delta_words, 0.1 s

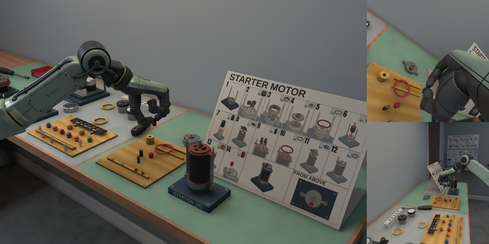R -82 457 969, 19 98 -3, 82 -14 55, 0, tips 22 45 128, 25 68 131, 8 53 77, -13 51 68. Base. Camera 580, 0 42 91, 100 1 0

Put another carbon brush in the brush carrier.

R right 28 up 23 near 37 tipnear 6 ccw 3 tipleft 1 open 1t502507497i501493497m500501499r500499500 B500500500
